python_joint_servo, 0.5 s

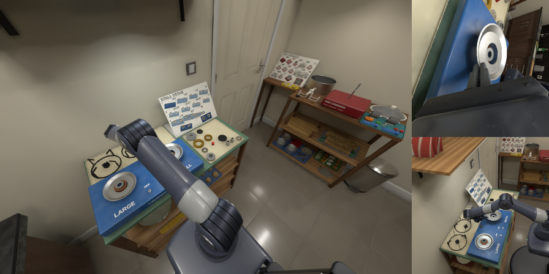R joints -12 69 43 -28 109 54, 563 2 116, -51 -56 -65, -43 -48 76, 4. Torso joints 521. Base. Camera 4 101 729, 54 -46 -71, -64 -76 0
arm.servo_j([-0.204, 1.198, 0.759, -0.495, 1.897, 0.951])
arm.gripper.move(0.004)
torso.move(0.521)
base.move(0.000, 0.000, 0.000)

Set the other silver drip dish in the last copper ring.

arm.servo_j([-0.212, 1.215, 0.765, -0.508, 1.884, 0.980])
arm.gripper.move(0.000)
